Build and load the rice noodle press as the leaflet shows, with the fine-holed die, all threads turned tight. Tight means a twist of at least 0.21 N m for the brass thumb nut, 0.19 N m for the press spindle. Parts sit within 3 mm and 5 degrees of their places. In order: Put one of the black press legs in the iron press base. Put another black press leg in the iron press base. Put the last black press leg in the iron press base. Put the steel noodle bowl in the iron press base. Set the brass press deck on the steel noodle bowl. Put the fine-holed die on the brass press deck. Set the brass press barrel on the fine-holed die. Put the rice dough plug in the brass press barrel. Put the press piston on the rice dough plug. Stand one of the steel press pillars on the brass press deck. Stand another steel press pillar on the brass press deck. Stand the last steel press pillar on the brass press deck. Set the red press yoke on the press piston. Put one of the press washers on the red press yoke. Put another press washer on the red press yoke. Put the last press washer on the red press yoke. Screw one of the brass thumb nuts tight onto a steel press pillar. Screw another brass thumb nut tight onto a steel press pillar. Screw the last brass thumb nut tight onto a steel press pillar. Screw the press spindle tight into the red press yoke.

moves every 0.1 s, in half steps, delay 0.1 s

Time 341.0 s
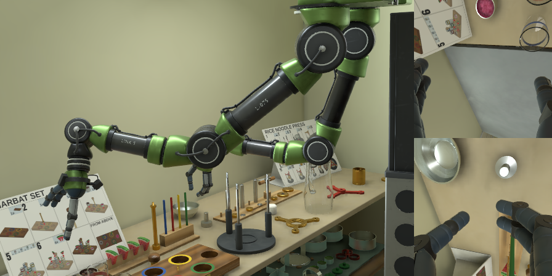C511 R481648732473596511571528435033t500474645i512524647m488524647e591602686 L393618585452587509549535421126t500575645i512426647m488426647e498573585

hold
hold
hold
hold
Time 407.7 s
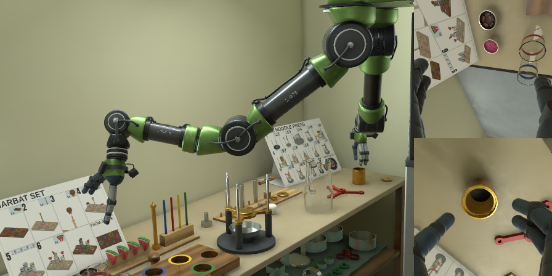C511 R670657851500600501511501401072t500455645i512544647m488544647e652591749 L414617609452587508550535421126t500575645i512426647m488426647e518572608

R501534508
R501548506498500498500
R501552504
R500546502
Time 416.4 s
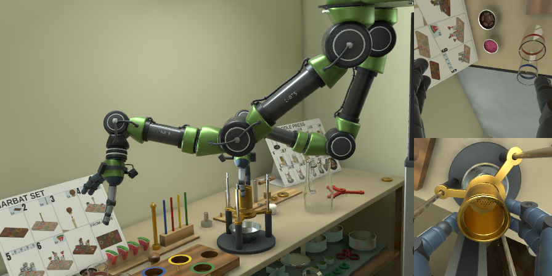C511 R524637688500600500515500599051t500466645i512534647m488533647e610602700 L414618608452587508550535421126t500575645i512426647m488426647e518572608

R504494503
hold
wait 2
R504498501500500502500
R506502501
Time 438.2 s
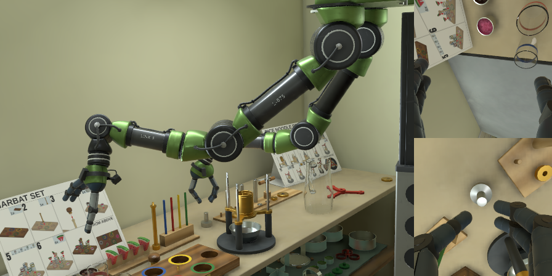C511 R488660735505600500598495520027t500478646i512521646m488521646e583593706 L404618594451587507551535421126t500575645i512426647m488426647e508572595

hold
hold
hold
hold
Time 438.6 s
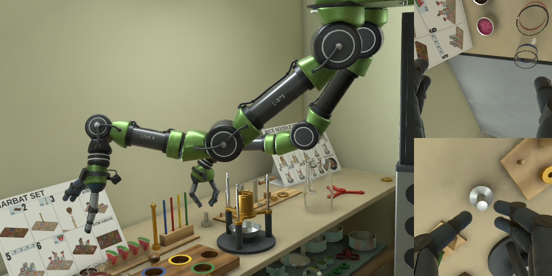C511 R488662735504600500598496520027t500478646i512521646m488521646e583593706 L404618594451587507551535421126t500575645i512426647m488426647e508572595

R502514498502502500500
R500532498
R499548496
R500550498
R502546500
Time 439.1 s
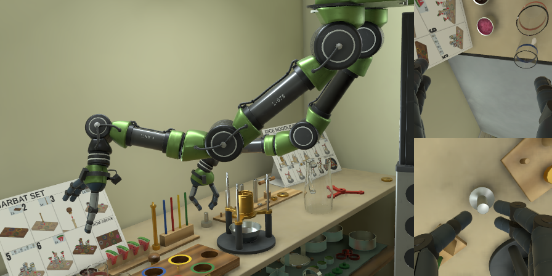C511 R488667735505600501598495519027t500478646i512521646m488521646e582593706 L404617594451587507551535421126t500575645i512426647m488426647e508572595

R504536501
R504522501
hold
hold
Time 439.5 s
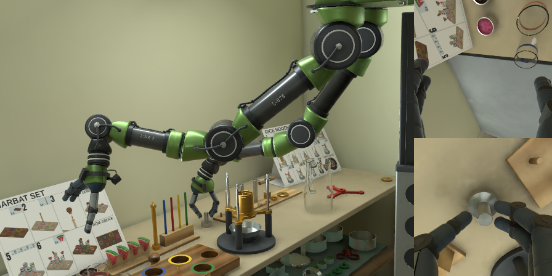C511 R488673735505600501598495519027t500478646i512521646m488521646e580591707 L404618594451587507551535421126t500575645i512426647m488426647e508572595

hold
hold
Rt500506500i500496500m500496500
hold
Rt500506499i500496500m500496500
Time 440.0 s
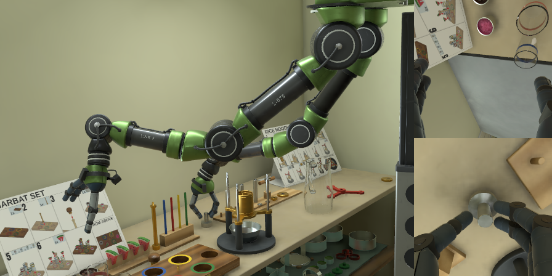C511 R488674735505600501598495519023t500480646i512520646m488520646e580591707 L404618594452587507551535421126t500575645i512426647m488426647e508572595

Rt500506499i500496500m500495500
Rt500505500i500496500
Rt500504500i500496500m500495500
Rt500499500i500495500m500495500
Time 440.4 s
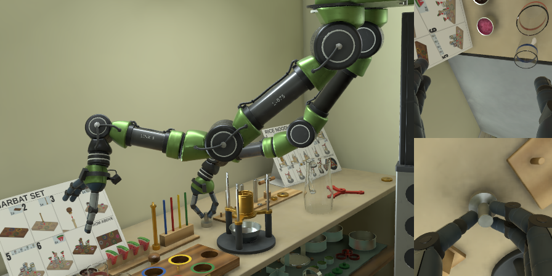C511 R488674735505600501598495519012t500486646i512515646m488515646e580591707 L404618594451587507551535421126t500575645i512426647m488426647e508572595

Ri500495500m500495500
Rt500505498i500498499m500498499
Rt500513495i500495497m500495497
Rt500518492i500491495m500491495
Rt500517492i500488495m500489495
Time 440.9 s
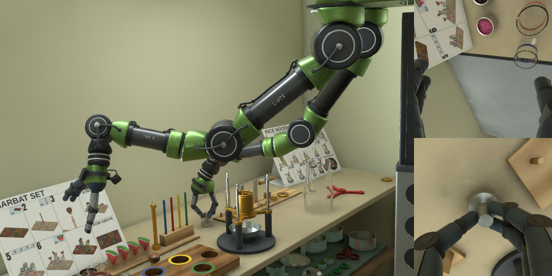C511 R488674735505600501598495519008t500488645i512514646m488512646e580591707 L404618594451587507551535421126t500575645i512426647m488426647e508572595

Rt500515493m500488495
hold
hold
hold
hold
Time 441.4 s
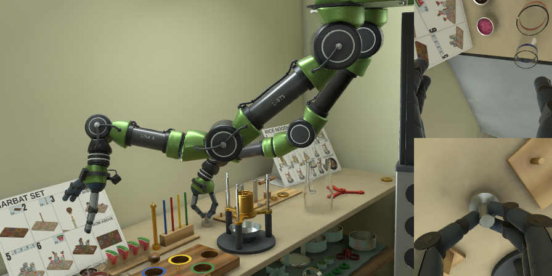C511 R488674735505600501598495519007t500489644i512513646m488512646e580591707 L404617594451587507551535421126t500575645i512426647m488426647e508572595

R502496500
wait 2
R502482500
R502468500
R506450499
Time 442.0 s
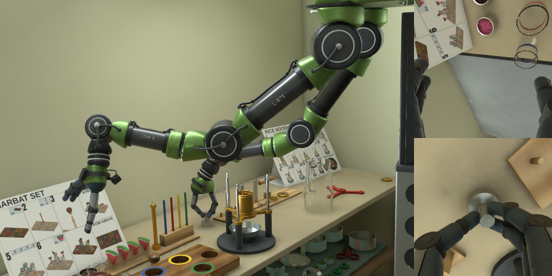C511 R488673735505600501598495519007t500489644i512513646m488512646e580591707 L404618594452587507551535421126t500575645i512426647m488426647e508572595

R512438498500498500500
R528424498
R546410496500496500500
R569402491500494500500
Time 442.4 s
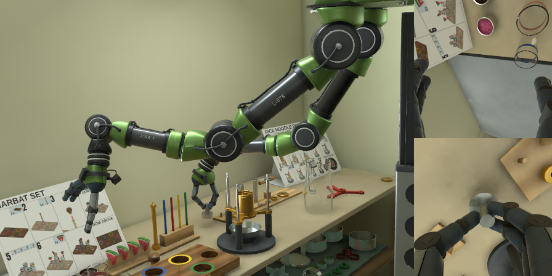C511 R490663735504600501598495520007t500489644i512513646m488512646e584594706 L404618594452587507551535421126t500575645i512426647m488426647e508572595

R587396483500494500500
R603392471500492500500
R609388456500492498500
R611386437498490498500
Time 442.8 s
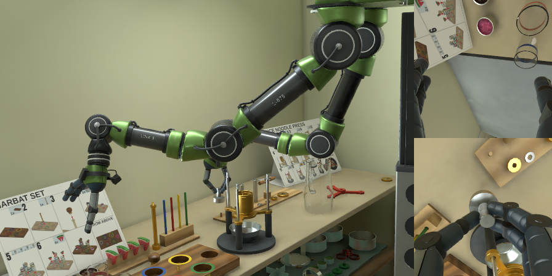C511 R503646732503600502597496523007t500489644i512513646m488512646e596600702 L404618594452587508551535421126t500575645i512426647m488426647e508572595

R604386418498490498500
R590390398498490498500
R575396379500490498500
R553408364500488498500t500513494i500487495
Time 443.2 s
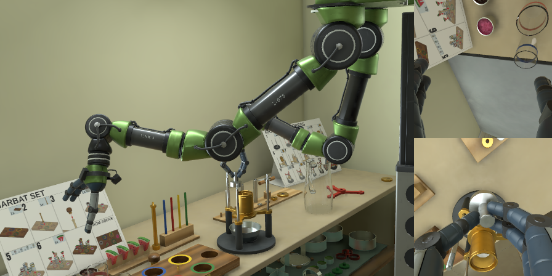C511 R519628718503600502596497528007t500489644i512513646m488512646e609605695 L404617594452587507551535421126t500575645i512426647m488426647e508572595

R532428357498488498500
R513464367498490498500
R500500389498492498500
R497526426
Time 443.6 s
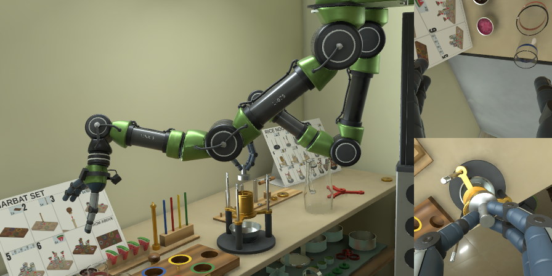C511 R524618696503600502594496534007t500489644i512513646m488512646e613606691 L404618594452587507551535421126t500575645i512426647m488426647e508572595

R497536460498496498500
R500528486
hold
hold
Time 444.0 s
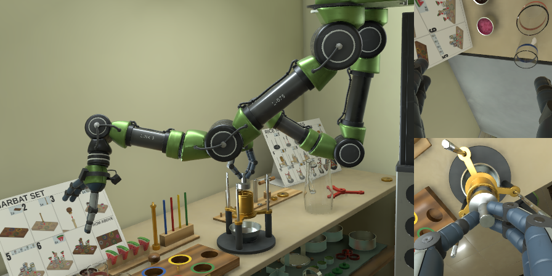C511 R523623689505600502593495536007t500489644i512513646m488512646e615606689 L404618594452587507551535421126t500575645i512426647m488426647e508572595

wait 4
R502498502
hold
hold
R504500501
R502504502502500498500
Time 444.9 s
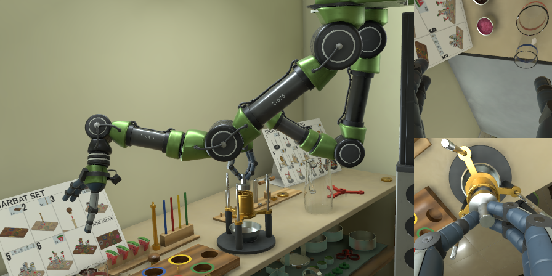C511 R523624689504600501593495536007t500489644i512513646m488512646e615606689 L404618594452587507551535421126t500575645i512426647m488426647e508572595

R502510500501500496500
R502512500501500494500
R502512500
R502512500
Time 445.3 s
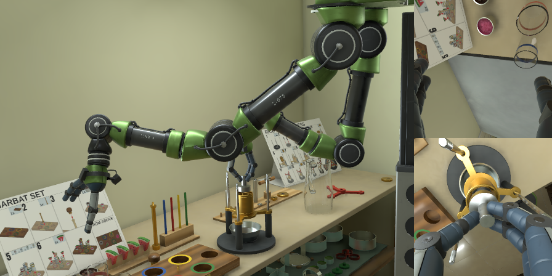C511 R523626689507600502593493536007t500489644i512513646m488512646e614606689 L404618594452587507551535421126t500575645i512426647m488426647e508572595

R502512502
R504512501
R504512501
R504512499
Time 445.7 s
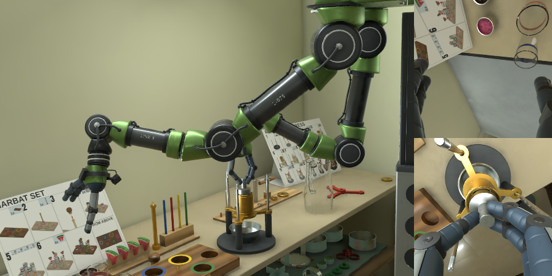C511 R523628689507600502593492536007t500489644i512513646m488512646e615606689 L404618594452587508551535421126t500575645i512426647m488426647e508572595

R502512500
R502512500
R502512502
R504512501t500513495i500486494m500487495
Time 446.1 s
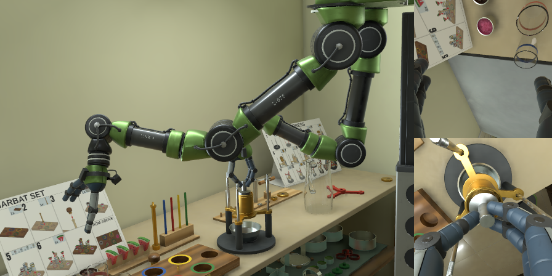C511 R523631689507600502593492536007t500489644i512513646m488512646e616606689 L404618594452587507551535421126t500575645i512426647m488426647e508572595

R504512501
R504512499
R502512500
R502512500
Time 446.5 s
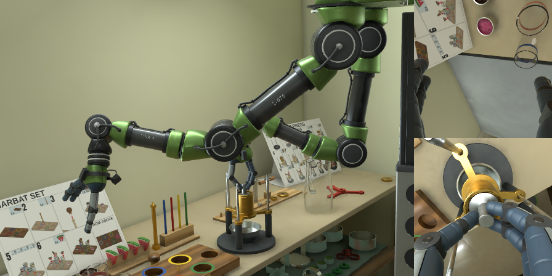C511 R523633689507600502593492536007t500488645i512513646m488511646e617606689 L404618594452587507551535421126t500575645i512426647m488426647e508572595

R502510502
hold
hold
R502496502
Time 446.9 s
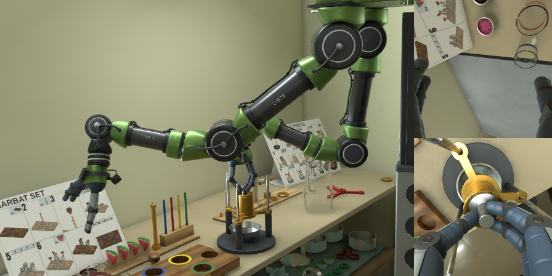C511 R523635689507600502593493536007t500488645i512513646m488511646e617606689 L404617594451587508551535421126t500575645i512426647m488426647e508572595

hold
R502496500
hold
hold
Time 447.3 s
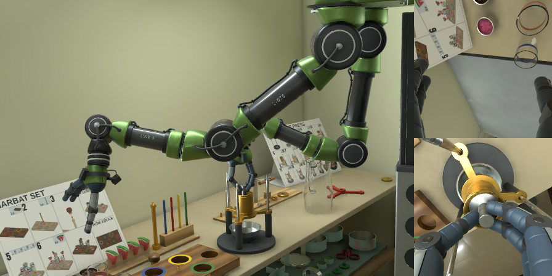C511 R523634689507600502593492536007t500488645i512513646m488512646e617606689 L404618594452587507551535421126t500575645i512426647m488426647e508572595

hold
R502500502t500511496i500490496m500490496
Rt500504499i500496499m500496499
Rt500499500i500501500m500501500
Rt500498500i500502500m500502500
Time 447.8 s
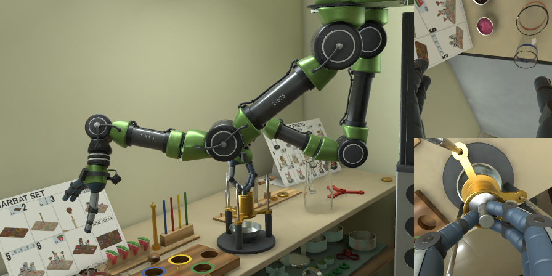C511 R523634689507600502593492536007t500488645i512513646m488512646e617606689 L404618594451587508551535421126t500575645i512426647m488426647e508572595

Rt500497500i500503500m500503500
Rt500496500i500504500m500504500
Rt500492500i500508500m500508500
Rt500493500i500506500m500508500
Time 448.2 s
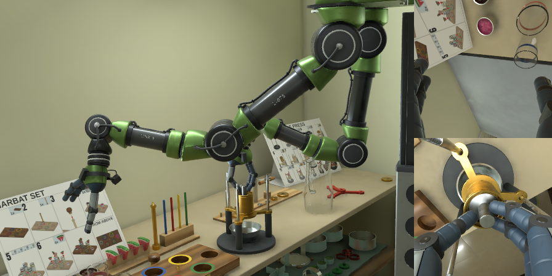C511 R523635689507600502593492536016t500484645i512517646m488516647e617606689 L404618594452587508551535421126t500575645i512426647m488426647e508572595

Ri500503500m500505500
hold
R504496499t500499500
R504484499m500499500
R504468501
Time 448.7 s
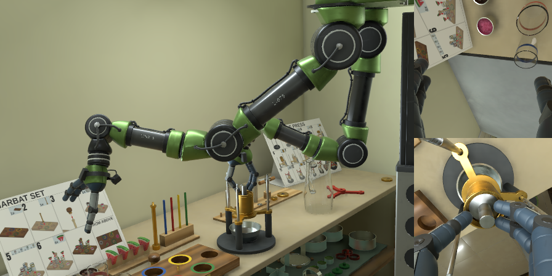C511 R523635689507600502593492536027t500478645i512522646m488522647e617606689 L404618594451587508551535421126t500575645i512426647m488426647e508572595

R502444504
R501422510
R497406537500504500500
R489404572500506500500
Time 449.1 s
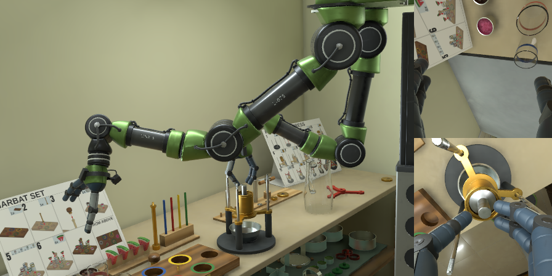C511 R523627690507600502593493536027t500478645i512521646m488521647e615606689 L404618594451587508551535421126t500575645i512426647m488426647e508572595

R482436615500510502500
R477482648500510502500
R475528667500512502500
R473556671500510502500
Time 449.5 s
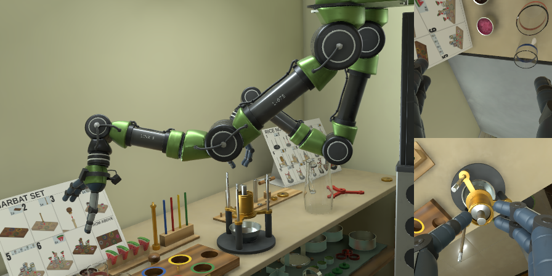C511 R520616704506600502595493532027t500478645i512521646m488521647e606604693 L404618594452587508551535422126t500575645i512426647m488426647e508572595

R473574667502510502500
R475584665502510502500
R474588659502510502500
R475590652501510504500
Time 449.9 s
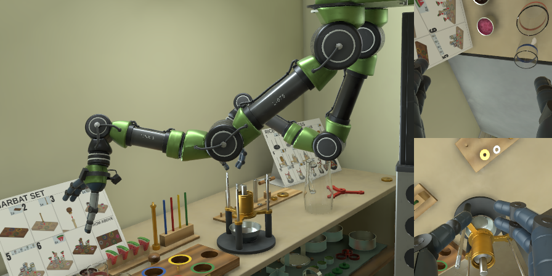C511 R515626732506600501596494527027t500478645i512521646m488521647e601602701 L404617594451587507551535421126t500575645i512426647m488426647e508572595

R479588636502510504500
R484584613502508504500
R490572576502506504500
R495560541502504502500
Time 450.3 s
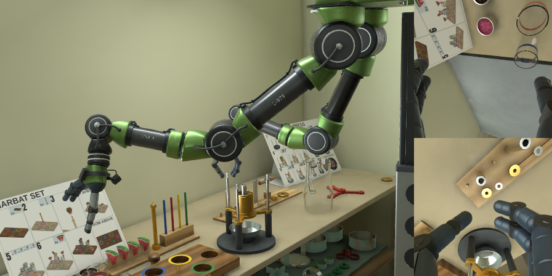C511 R511641755505600500598495521027t500478645i512521646m488521647e596598710 L404618594451587507551535421126t500575645i512426647m488426647e508572595

R500538514
R502520504
R502506500
hold
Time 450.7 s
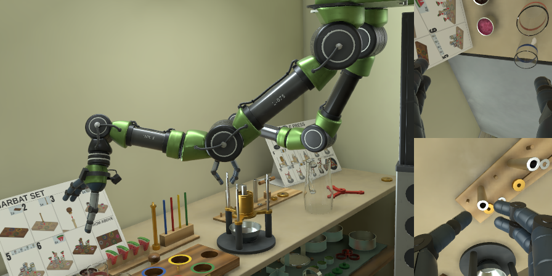C511 R511648760505600501598495519027t500478645i512521646m488521647e595597712 L404617594451587507551535421126t500575645i512426647m488426647e508572595

hold
hold
hold
R502516500t500502500i500498500m500498500
R502532498t500504499i500497499m500497499
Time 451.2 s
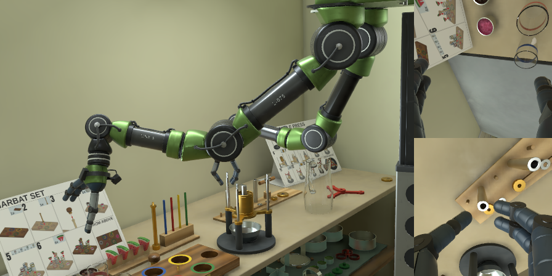C511 R511649760505600501598495519027t500478645i512521646m488521647e596597712 L404617594451587507551535421126t500575645i512426647m488426647e508572595

R502548498t500501500i500498500m500499500
R502552500t500505498i500496499m500496499
R502548500t500499500i500501500m500501500
R502538500t500499501i500501501m500501501
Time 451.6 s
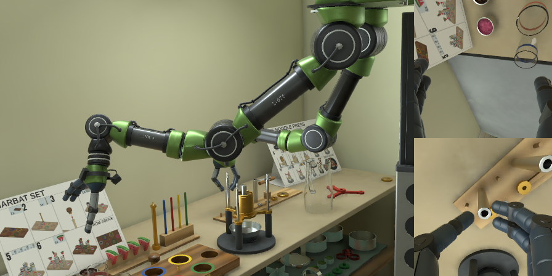C511 R510656760505600501598495519020t500481644i512518646m488518646e596598712 L404617594451587507551535421126t500575645i512426647m488426647e508572595

R502522500
R502510500500500502500
hold
hold
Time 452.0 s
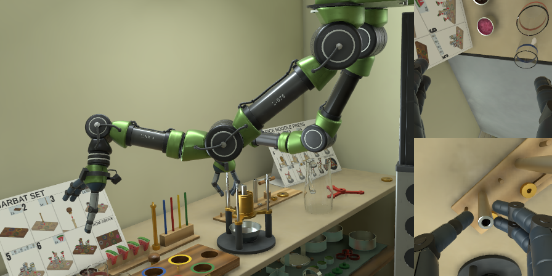C511 R510660760505600501598495519024t500479646i512520647m488520647e595597712 L404617594451587507551535421126t500575645i512426647m488426647e508572595

hold
Rt500505500i500495500m500495500
Ri500494500m500494500
Rt500506500i500494500m500494500
Rt500506500i500494500m500494500
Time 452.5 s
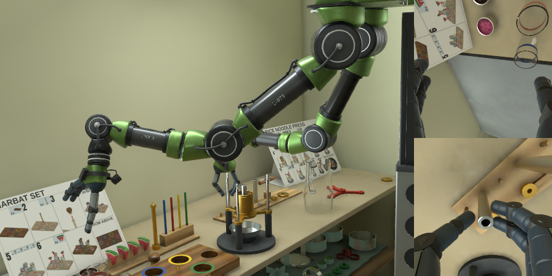C511 R510660760504600501598496519017t500483646i512517647m488517647e596598712 L404617594451587507551535421126t500575645i512426647m488426647e508572595

Rt500506500i500494500m500494500
Rt500501500i500494500m500494500
Rt500504498i500497498m500496498
Rt500508496i500495497m500494497
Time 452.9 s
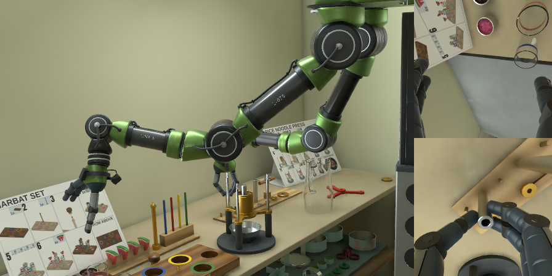C511 R510660760504600501598496519009t500486646i512512648m488513648e596598712 L404617594451587507551535421126t500575645i512426647m488426647e508572595

Rt500513494i500493496m500492496
hold
Ri500492497m500491496
Rt500510496
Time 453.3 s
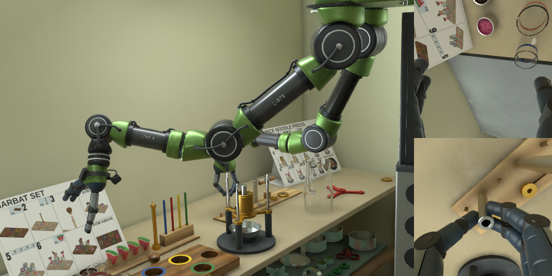C511 R510661760504600501598496519007t500488645i512511646m488512647e596598712 L404618594452587507551535421126t500575645i512426647m488426647e508572595

hold
hold
R502482500
R502466500
R501444496
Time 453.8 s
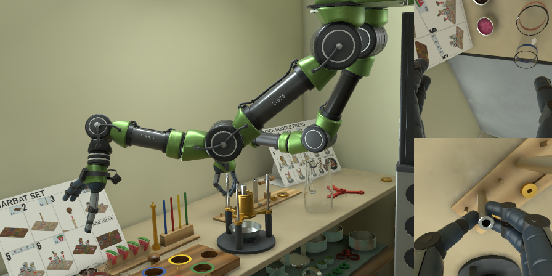C511 R510660760504600501598496519006t500488645i512511646m488511647e596598712 L404617594451587507551535421126t500575645i512426647m488426647e508572595

R502428488500498500500
R504408465498496500500
R503392441500494500500
R503378413500492500500
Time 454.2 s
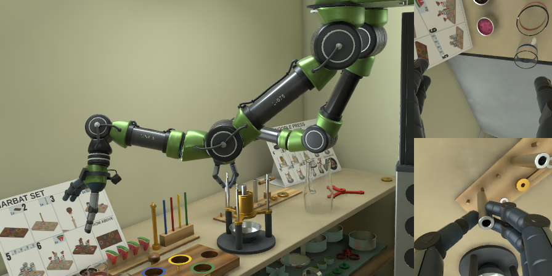C511 R510650758504600501598496520006t500488645i512511646m488511647e596598711 L404617594451587507551535421126t500575645i512426647m488426647e508572595

R503370395500490500500
R503368383500490498500
R502368377498490498500
R502370373498490498500
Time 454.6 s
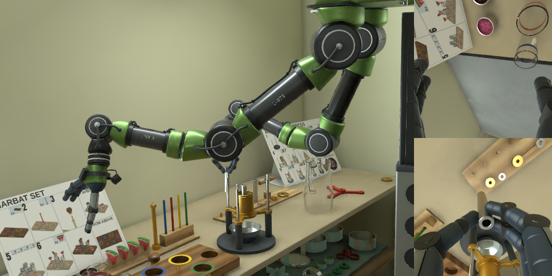C511 R510630743503600502597496525006t500488645i512511646m488511647e598600706 L404617594451587507551535421126t500575645i512426647m488426647e508572595

R502372373498490498500
R504376372500490498500
R502384375500490498500
R503402383500492500500
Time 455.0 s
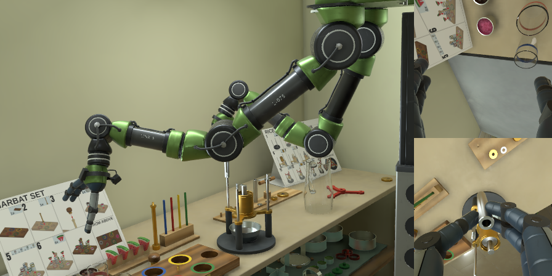C511 R510609723504600502595496530006t500488645i512511646m488511647e594599701 L404618594452587507551535421126t500575645i512426647m488426647e508572595

R503424397498492500500
R503462425498494500500
R504496455498494498500
R503510479
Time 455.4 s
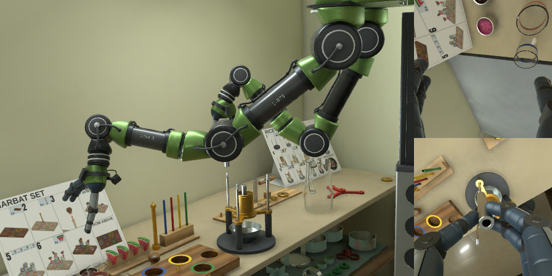C511 R510596705504600502594496535006t500488645i512511646m488511647e588597697 L404618594452587507551535421126t500575645i512426647m488426647e508572595

R503510494
hold
hold
hold
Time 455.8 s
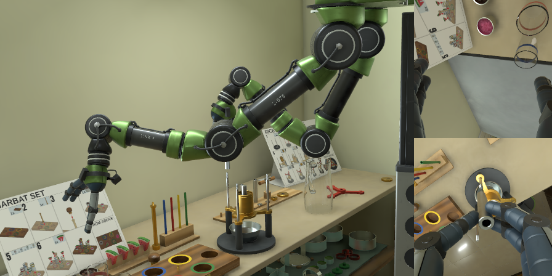C511 R510598703504600502593495536006t500488645i512511646m488511647e589598696 L404618594452587507551535421126t500575645i512426647m488426647e508572595

hold
R502500504
R501502506
R499504510502500500500
R500506512502500498500
